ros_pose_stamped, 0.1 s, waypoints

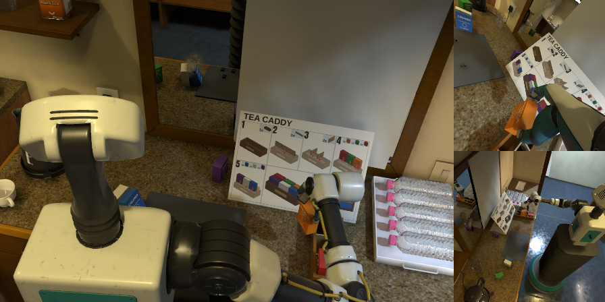R 454 -418 179, -1 1 -100, 93 38 0, 59, tips 15 10 125, 24 84 125, 6 84 125, -10 43 56, -22 42 51. Base. Camera -453 -201 1230, 73 2 -68, 5 -100 3
pose: {position: {x: 0.4543, y: -0.4179, z: 0.1790}, orientation: {x: -0.558, y: -0.830, z: -0.001, w: 0.004}}
gripper: {position: 0.0593}
thumb: {thumb_x: 0.0151, thumb_y: 0.0096, thumb_z: 0.1245}
index: {index_x: 0.0238, index_y: 0.0840, index_z: 0.1254}
middle: {middle_x: 0.0065, middle_y: 0.0839, middle_z: 0.1253}
ring: {ring_x: -0.0100, ring_y: 0.0429, ring_z: 0.0560}
little: {little_x: -0.0217, little_y: 0.0417, little_z: 0.0512}
base: {forward: 0.0000, left: 0.0000, turn_left: 0.000}

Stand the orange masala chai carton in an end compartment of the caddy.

pose: {position: {x: 0.4722, y: -0.4389, z: 0.1790}, orientation: {x: -0.627, y: -0.779, z: 0.000, w: 0.000}}
gripper: {position: 0.0447}
thumb: {thumb_x: 0.0154, thumb_y: 0.0253, thumb_z: 0.1234}
index: {index_x: 0.0230, index_y: 0.0761, index_z: 0.1247}
middle: {middle_x: 0.0060, middle_y: 0.0755, middle_z: 0.1238}
ring: {ring_x: -0.0103, ring_y: 0.0425, ring_z: 0.0559}
little: {little_x: -0.0209, little_y: 0.0404, little_z: 0.0527}
base: {forward: -0.0002, left: -0.0006, turn_left: -0.001}
